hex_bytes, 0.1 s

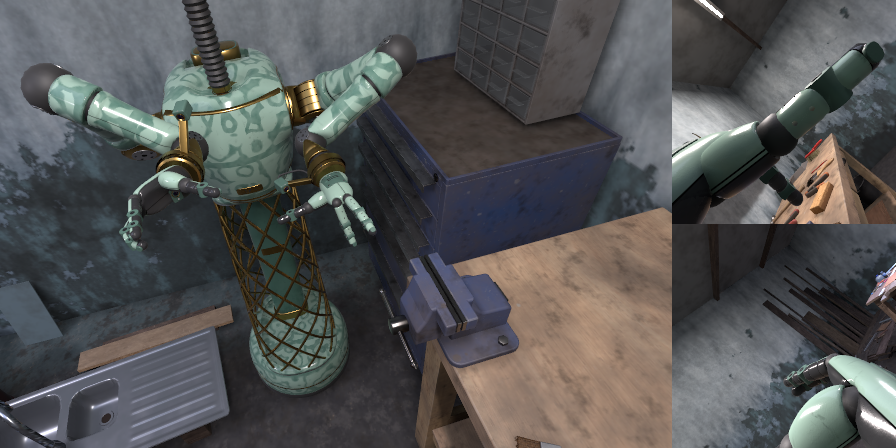R -212 282 336, 68 -12 -72, -72 2 -69, 81, tips 13 -10 103, 18 89 104, 3 90 105. L -14 437 426, 29 77 -57, -27 64 72, 62, tips 104 -9 31, 15 -38 104, 4 -129 86. Camera 1524, -6 68 73, 100 9 0

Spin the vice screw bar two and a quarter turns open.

80080080080080080000080080080080080080080080080083C84386E7CB7538813BA800800800800800800800800800
